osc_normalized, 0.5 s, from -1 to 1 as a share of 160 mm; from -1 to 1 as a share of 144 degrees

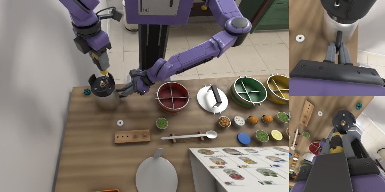R 546 -206 285, 0 1 -100, -64 -77 -1, 33. L 522 -150 62, 10 -76 -65, -99 -13 0, 14. Base. Camera 895 -59 674, -50 0 -87, -2 100 1

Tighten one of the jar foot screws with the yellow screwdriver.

[0.003, 0.009, 0.017, 0.000, -0.001, 0.365, 0.51, 0.000, 0.000, 0.000, 0.000, 0.000, 0.000, 1.00, 0.000, 0.000, 0.000]
